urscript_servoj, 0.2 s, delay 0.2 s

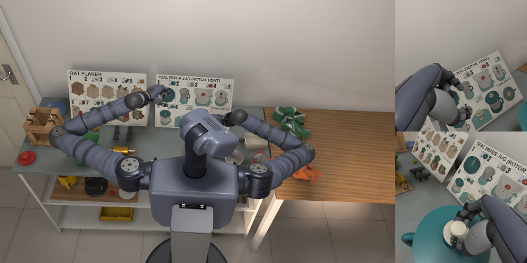R joints 62 48 -66 122 68 -58 46, 452 -51 217, -20 35 -92, 85 52 1, 22, tips 16 26 124, 25 63 125, 6 63 122, -10 43 56, -22 42 51. L joints 85 67 -78 125 -122 41 -116, 531 141 344, 25 -47 -84, -90 20 -38, 20, tips 15 -22 124, 15 -72 125, 6 -43 74, -10 -40 66, -21 -39 60. Torso joints 793. Base. Camera -547 14 1460, 63 -1 -78, 4 -100 5
servoj([1.0853, 0.8461, -1.1544, 2.1258, 1.1909, -1.0193, 0.8044]) # right
rq_move(197) # right
set_thumb([0.016, 0.026, 0.124]) # right
set_index([0.025, 0.063, 0.125]) # right
set_middle([0.006, 0.063, 0.122]) # right
set_ring([-0.010, 0.043, 0.056]) # right
set_little([-0.022, 0.042, 0.051]) # right
servoj([1.4816, 1.1611, -1.3634, 2.1866, -2.1292, 0.7225, -2.0204]) # left
rq_move(201) # left
set_thumb([0.015, -0.022, 0.124]) # left
set_index([0.015, -0.072, 0.125]) # left
set_middle([0.006, -0.043, 0.074]) # left
set_ring([-0.010, -0.040, 0.066]) # left
set_little([-0.021, -0.039, 0.060]) # left
set_torso([0.793])
set_base([0.000, 0.000, 0.0000])

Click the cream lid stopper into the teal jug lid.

servoj([1.0805, 0.8405, -1.1626, 2.1181, 1.1889, -1.0290, 0.8062]) # right
rq_move(236) # right
set_thumb([0.019, 0.057, 0.112]) # right
set_index([0.021, 0.045, 0.119]) # right
set_middle([0.006, 0.055, 0.120]) # right
set_ring([-0.010, 0.044, 0.055]) # right
servoj([1.4843, 1.1567, -1.3637, 2.1785, -2.1214, 0.7231, -2.0266]) # left
set_middle([0.006, -0.044, 0.074]) # left
set_little([-0.022, -0.039, 0.060]) # left
set_torso([0.791])
set_base([0.000, 0.000, 0.0006])
